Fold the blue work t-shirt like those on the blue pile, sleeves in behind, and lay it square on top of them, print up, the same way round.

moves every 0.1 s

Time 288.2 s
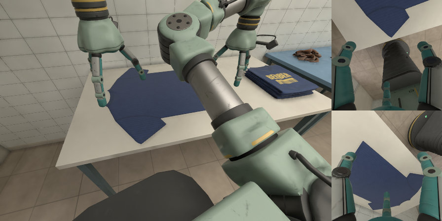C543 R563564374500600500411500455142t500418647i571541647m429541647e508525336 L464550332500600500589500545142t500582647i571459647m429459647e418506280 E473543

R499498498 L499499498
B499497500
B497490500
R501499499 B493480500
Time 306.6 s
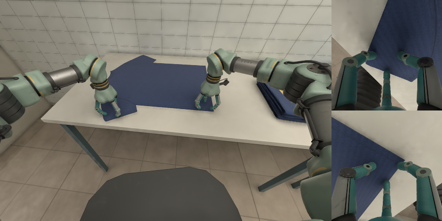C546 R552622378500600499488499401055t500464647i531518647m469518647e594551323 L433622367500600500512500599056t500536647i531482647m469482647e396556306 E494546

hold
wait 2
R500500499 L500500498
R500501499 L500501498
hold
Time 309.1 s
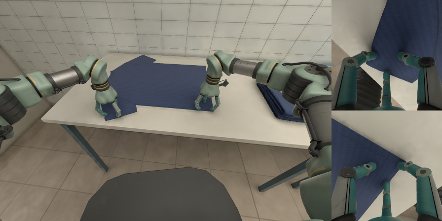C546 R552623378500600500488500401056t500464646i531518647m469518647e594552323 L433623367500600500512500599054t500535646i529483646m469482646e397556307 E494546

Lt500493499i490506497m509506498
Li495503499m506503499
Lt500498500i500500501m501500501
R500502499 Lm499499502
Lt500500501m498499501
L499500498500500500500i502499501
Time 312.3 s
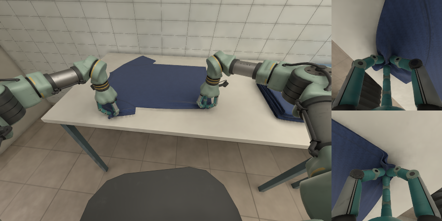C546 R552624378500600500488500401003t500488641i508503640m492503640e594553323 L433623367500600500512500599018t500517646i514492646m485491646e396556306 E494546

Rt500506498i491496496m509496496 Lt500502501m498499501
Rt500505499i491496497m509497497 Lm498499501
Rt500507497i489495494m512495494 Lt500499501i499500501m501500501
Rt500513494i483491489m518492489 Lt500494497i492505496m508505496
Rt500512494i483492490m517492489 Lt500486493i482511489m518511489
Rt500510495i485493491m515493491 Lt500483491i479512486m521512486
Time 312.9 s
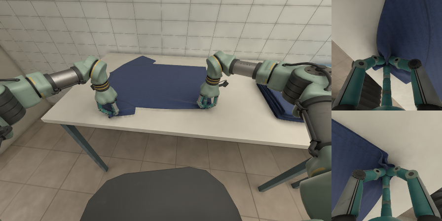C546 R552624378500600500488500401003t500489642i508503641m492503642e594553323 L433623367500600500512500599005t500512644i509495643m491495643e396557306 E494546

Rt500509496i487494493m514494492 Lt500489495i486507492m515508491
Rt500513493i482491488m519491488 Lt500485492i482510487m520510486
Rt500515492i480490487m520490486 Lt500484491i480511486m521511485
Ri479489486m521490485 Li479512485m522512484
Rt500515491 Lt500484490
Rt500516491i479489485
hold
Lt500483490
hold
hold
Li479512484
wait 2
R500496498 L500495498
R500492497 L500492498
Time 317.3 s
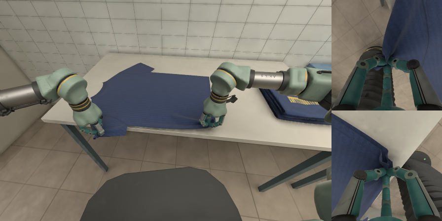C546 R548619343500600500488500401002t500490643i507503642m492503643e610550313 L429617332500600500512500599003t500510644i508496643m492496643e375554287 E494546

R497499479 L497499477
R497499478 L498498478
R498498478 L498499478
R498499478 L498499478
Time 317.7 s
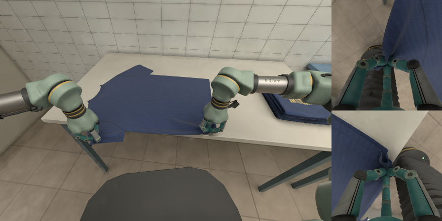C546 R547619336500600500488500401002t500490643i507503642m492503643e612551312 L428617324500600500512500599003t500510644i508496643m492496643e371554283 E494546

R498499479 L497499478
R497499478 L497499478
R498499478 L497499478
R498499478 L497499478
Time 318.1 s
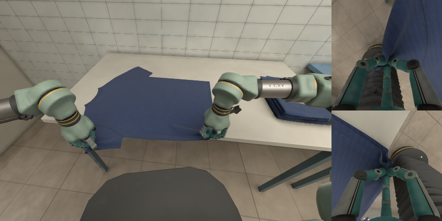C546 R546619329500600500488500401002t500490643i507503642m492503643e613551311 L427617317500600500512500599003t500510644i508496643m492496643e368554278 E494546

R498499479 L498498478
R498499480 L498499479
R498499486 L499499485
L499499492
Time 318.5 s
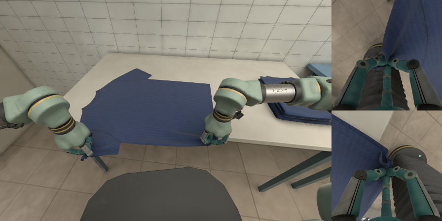C546 R545619323500600500488500401002t500490643i507503642m492503643e614552310 L426617311500600500512500599003t500510644i508496643m492496643e366555274 E494546

hold
R500499499
hold
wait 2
R501495501498500500500 L501488502498500500500
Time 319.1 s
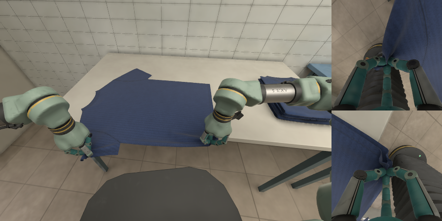C546 R545619322500600500488500401002t500490643i507503642m492503643e614552310 L426617311500600500512500599003t500510644i508496643m492496643e366555274 E494546

R501492504497500501500 L501478506497500500500
R501490506496500501500 L502470510496500501500
R501491506496500501500 L502470511496500501500
R501491506495500500500 L502471512495500501500
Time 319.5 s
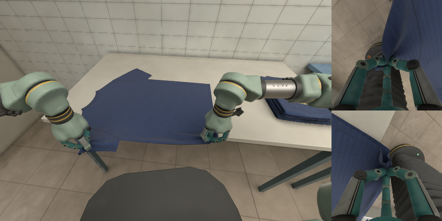C546 R545616324499600495488495401002t500490643i507503642m492503643e614551310 L426609313499600496512504599003t500510644i508496643m492496643e368550277 E494546

R501491507495500500500 L502472514495500501500
R501491507495500500500 L502473516495500501500
R502491507496500501500 L503474517496500501500
R502492507496500501500 L503476519496500500500
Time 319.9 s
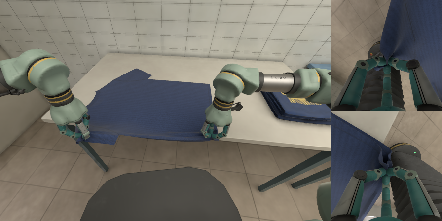C546 R545613327499599489488489401002t500490643i507503642m492503643e613549311 L427600319498599490512511599003t500510644i508496643m492497643e372544282 E494546

R502493508496500501500 L503477520496500500500
R501493508496500500500 L503479522496500501500
R501494509496500500500 L503480523496500501500
R501494509496500500500 L503482524496500501500
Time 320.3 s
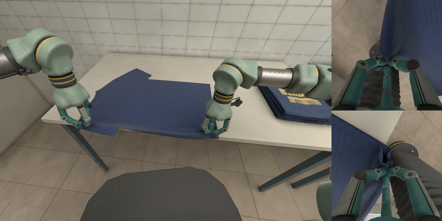C546 R546611330498599484488484402002t500490643i507503642m492503643e612548312 L428592327498599484512516598002t500510644i508496643m492497643e377538288 E494546

R502495509495500501500 L503482524496500501500
R502495509495500501500 L504485525496500501500
R502496509495500501500 L504486526496500501500m522511484
R501497509496500500500 L504489527495500501500
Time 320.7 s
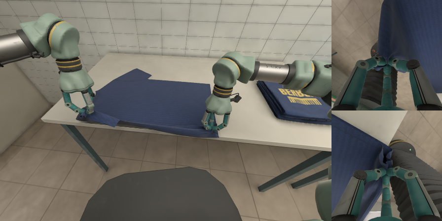C546 R546610333497598478488478403002t500490643i507503642m492503643e610547313 L429587336497598478512522597002t500510644i508496643m492497643e385533294 E494546

R501497509496500500500 L503490528496500501500
R501498509496500500500 L504493528496500501500
R501498509496500501500 L504494529496500501500
R501499510496500501500 L504496529496500501500
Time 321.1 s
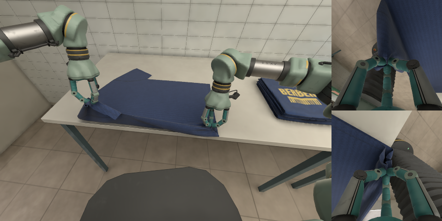C546 R547609337497596473488473405002t500490643i507503642m492503643e608547314 L430584346496596473512528595002t500510644i508496643m492497643e395529302 E494546

R501499510496500501500 L504497529496500501500
R501500509495500500500 L503500528496500501500
R501500508495500500500 L503502527496500500500
R501500505 L502502518
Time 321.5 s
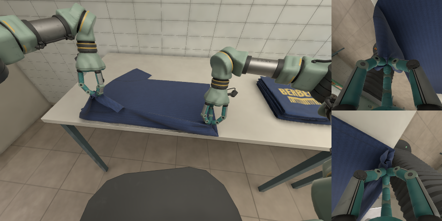C546 R547610340496594467489467406002t500490643i507503642m492503643e605547316 L431584357496594467511533594002t500510643i508496643m492497643e409528309 E494546

hold
R500499499
hold
hold
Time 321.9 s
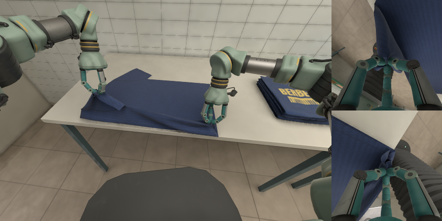C546 R547610341496594466489466407002t500490643i507503642m492503643e604547316 L432585359496594466511534593002t500510643i508496643m492497643e412529311 E494546

hold
hold
hold
R500499499
hold
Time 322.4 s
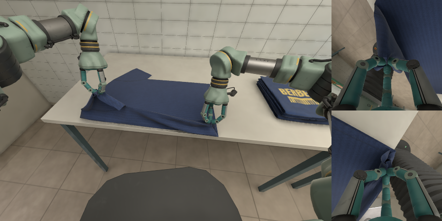C546 R547610341496594466489466407002t500490643i507503642m492503643e604547317 L432585359496594466511534593002t500510643i508496643m492497643e413529311 E494546

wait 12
L499500497
R499499498 L499500496 B501500498
R498499498 L498499494 B502501497
R497499497500499500500 L498499492500499500500 B503502495
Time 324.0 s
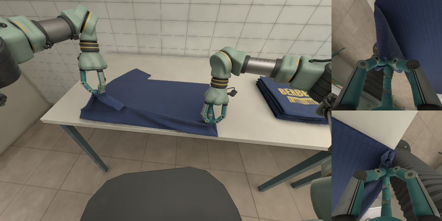C546 R547610341496594466489466407002t500490643i507503642m492503643e604547317 L431585358496594466511534593002t500510643i508496643m492497643e411529311 E494546

R497499497500498500500 L496499490 B504503494
R496498496500498500500 L495499488500498500500 B506503492
R496498496500498500500 L495499487500498500500 B507504491
R496499495500498500500 L494499486500497500500 B507504490
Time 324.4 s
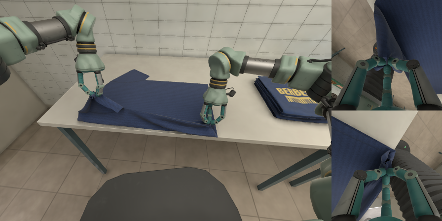C546 R546610340497594466490466407002t500490643i507503642m492503643e604547317 L431585356496594466510534594002t500510643i508496643m492497643e407529309 E494546

R495499494500497500500 L494499484500497500500 B508505489
R495499493500497500500 L493498481500497500500 B509505487
R494498493500497500500 L494499479500497500500 B510506486
R494499494500497500500 L493499478499497500500 B511506485
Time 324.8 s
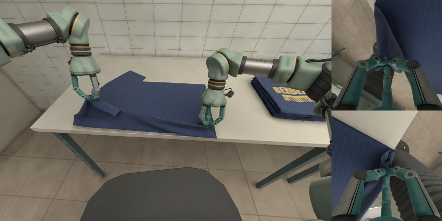C546 R545610338498594466494466406002t500490643i507503642m492503643e603547318 L428585349498594466506534594002t500510643i508496643m492497643e400529304 E494546

R493499493500496500500 L493499477499496500500 B512506484
R493499492500496500500 L492499476499496500500 B512506482
R494499491500495500500 L493499474500496500500 B512507481
R494498491500495500500 L493498472500496500500 B513508481
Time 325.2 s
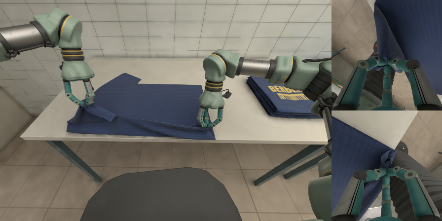C546 R543610336499594466498466406002t500490643i507503642m492503643e602547318 L426585342499594466502534594002t500510643i508496643m492497643e392529300 E494546

R493498490500495500500 L492498471500495500500 B514508480
R492498491500496500500 L492499471500495499500 B515508479
R493499490500496500500 L493500471500495499500e478510483 B515508479
R493499490500495500500 L494499470500495500500e479511483 B515509479
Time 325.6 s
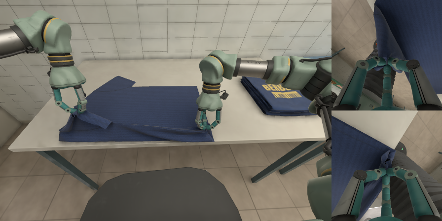C546 R540610333501594466503466406002t500490643i507503642m492502643e601546319 L423585332501594466497534594002t500510643i508496643m492497643e383531294 E494546

R493499489500495500500 L494499468499495500500e480510482 B516509478
R493499489500495500500 L495498467500495500500 B516509477
R494499489500495500500 L495499467499495500500 B516509477
R494499489500494500500 L496499468500495500500 B516509477
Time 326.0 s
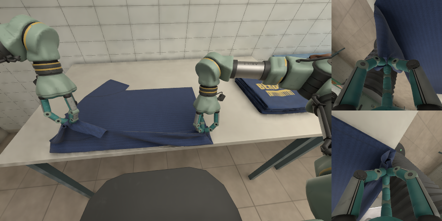C546 R538610329504594466510466407002t500490643i507503642m492502643e599546320 L421585320504594466490534594002t500510643i508496643m492497643e376535284 E494546

R494499488500494500500 L496498467499494500500 B516509477
R494499489500495500500 L497499468500494500500 B516508478
R494499489500495500500 L497499468499495500500 B516508478
R495499489500495501500 L498499468500495500500 B515509478
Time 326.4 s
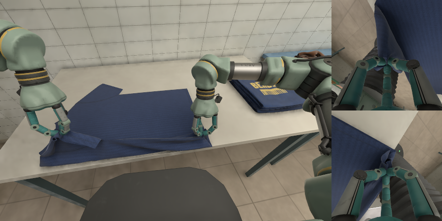C546 R536610326506594466515466407002t500490643i507503642m492502643e598546321 L420585310506594467484534593002t500510643i508496643m492497643e369537278 E494546

R496499489500495500500m522490484 L499498469500495500500 B515509478
R495499488500495500500 L499498469500495500500 B515508479
R495499489500495500500 L499498470499495500500 B515508480
R496499490500495500500 L500499472499496500500 B514508480
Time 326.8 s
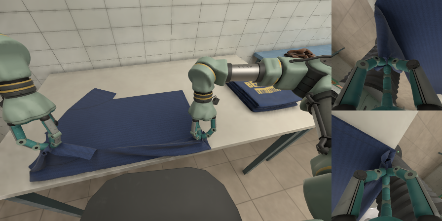C546 R534610323508594467521466409002t500490643i507503642m492502643e596546322 L419585299508594467479534592002t500510643i508496643m492497643e365540271 E494546

R497499490500496500500 L501499472500496500500 B513508481
R497498490500496500500 L501498473500496500500 B512507482
R497499490500496500500 L501498474500496500500 B512507483
R497499491500496500500 L502498476500496500500 B512506483
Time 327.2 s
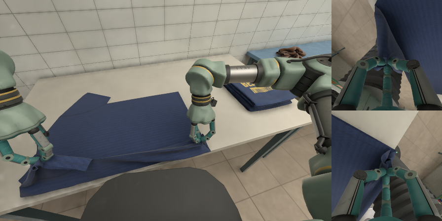C546 R532610319510594467527466410002t500490643i507503642m492502643e594546323 L419585289510594468473534590002t500510643i508496643m492497643e362542263 E494546

R498499492500497500500 L502499478500496500500 B511506485
R498499493500497501500 L502499480 B509505486
R499499492500497501500 L502499481499497500500 B508505487
R499499492500497500500 L502498482 B508504488
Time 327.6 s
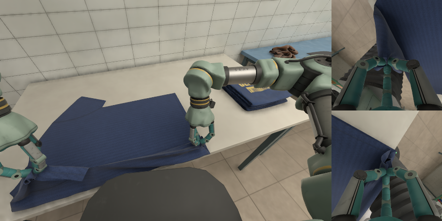C546 R531610316511594468531466411002t500490643i507503642m492502643e594546323 L420585282511594468470534589002t500510643i508496643m492497643e360543257 E494546

R499499493500498500500 L502498484500497500500 B507504490
R499499496500498500500 L502499488500498500500 B506504492
R499499496 L502499489500498500500 B505503493
R500499496500498500500 L502499491 B504502494
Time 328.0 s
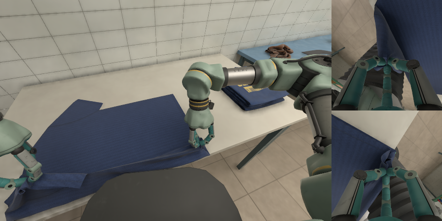C546 R530610315512594468533466412002t500490643i507503642m492502643e593546324 L420585277512594468467534588002t500510643i508496643m492497643e359544254 E494546

R500499497 L502498493500499500500 B503502496
R501499497 L502498495 B502501498
hold
hold
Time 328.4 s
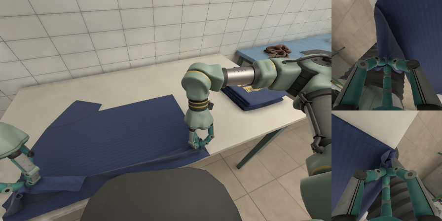C546 R530610314512594468534466412002t500490643i507503642m492502643e592546324 L420585275512594468466534588002t500510643i508496643m492497643e358545253 E494546

R502499499
hold
hold
hold
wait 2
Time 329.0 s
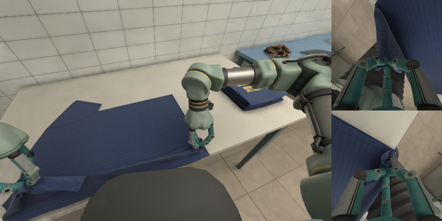C546 R530610314512594468534466412002t500490644i507503642m492502643e592546324 L420585275512594468466534588002t500510643i508496643m492497643e358545253 E494546

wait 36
E507504
E528514
E553527
E569534
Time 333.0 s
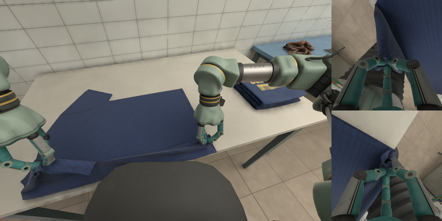C549 R540609311508594467523466409002t500490644i507503642m492502643e603545313 L426584285508594467477534591002t500510643i508496643m492497643e362543271 E501549

E562531
hold
hold
hold
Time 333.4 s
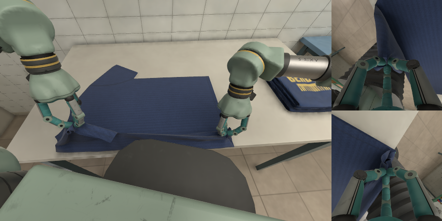C554 R553607304502594466507466406002t500490644i507503642m492502643e615544295 L436582299502594466493534594002t500510643i508496643m492497643e371542295 E511554

hold
hold
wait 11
R501500501498500500500t500516490 L501501510498501500500
R501500503496501500500 L501504520495501500500
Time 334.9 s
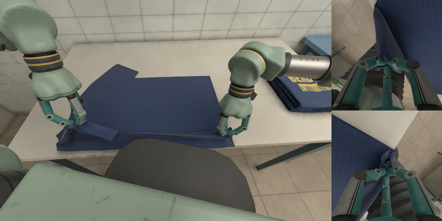C555 R553607304502593465506465407002t500490644i507503642m492502643e615544294 L437583301502594465494535593002t500510643i508496643m492497643e371542296 E511554

R501501506494501500500 L501507527493501500500
R500501507493501500500 L500508525493500500500
R500502507493500500500 L499509522493500500500
R500502506494500499500 L499510521494500499500
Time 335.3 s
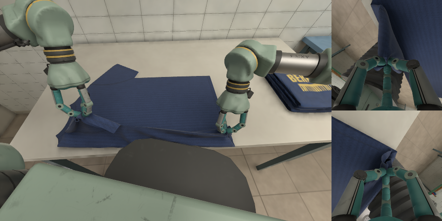C555 R553608306502590457505457410002t500490644i507503642m492502643e613544296 L436586310502590456495544590002t500510643i508496643m492497643e374543301 E511554

R500502505494500499500 L500511520493500499500
R500502506494500499500 L500513520493500500500
R500503506493500500500 L500513519494500500500
R501503506494500500500 L499515518494500500500
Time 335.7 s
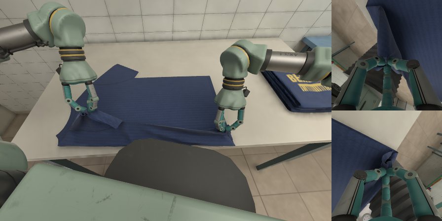C555 R553609308503586449505449414002t500490644i507503642m492502643e610545299 L436591317503586448495552585002t500510643i508496643m492497643e377544305 E511554

R500504505494500500500 L500515517494500500500
R500504505494500500500 L500516516493500500500
R500504505494500500500 L500517515493500500500
R500504506494500500500 L500518514493500500500
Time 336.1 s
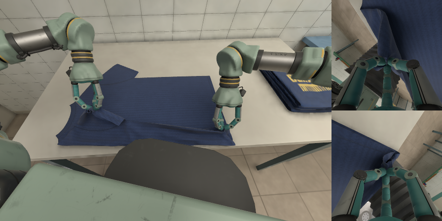C555 R553611310503583444505444417002t500490643i507503642m492502643e606546302 L436596322503581442495558581002t500509643i508496643m492497643e381546310 E511554

R501504505493500499500 L500518513494500500500
R500505505493500499500 L500519512494500499500
R500505504493500499500 L500519511494500499500
R500505504494500500500 L500521510493500500500
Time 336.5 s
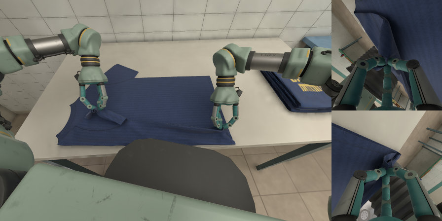C555 R553613312504577436504436423002t500490643i507503643m492502643e602547304 L435604327504575434496566575002t500509643i508496643m492497643e385549314 E511554

R501505503494500500500 L500521508493500500500
R501506503494500500500 L500521507493500500500
R500506503494499500500 L500521506494500500500
R500505503494499500500 L500520505494500500500
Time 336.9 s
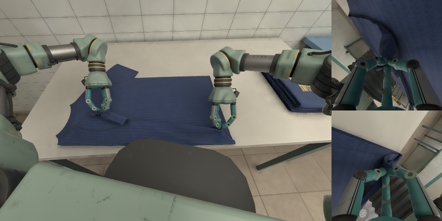C555 R553615314504572430505430429002t500490643i507503643m492502643e598549307 L435612330504569428496573569002t500509643i508496643m492497643e390553318 E511554

R500503501 L500514502
L501506500
hold
hold
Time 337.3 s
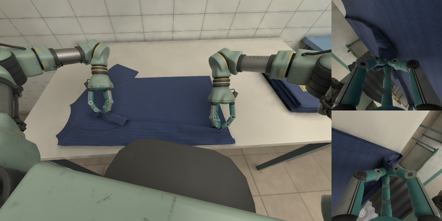C555 R553616314504570428505428430002t500490643i507503643m492502643e596549308 L435615331504567426496574567002t500509643i508496643m492497643e392555320 E511554

hold
hold
hold
R501499499 L501498499
hold
hold
L501498499
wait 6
L501489493
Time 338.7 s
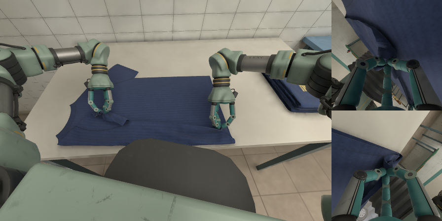C555 R553616314504570428505428430002t500490643i507503643m492502643e596549308 L435615331504567426496574567002t500509643i508496643m492497643e392555320 E511554

L502479487
R501499498 L502471481
L502469478
L502469475
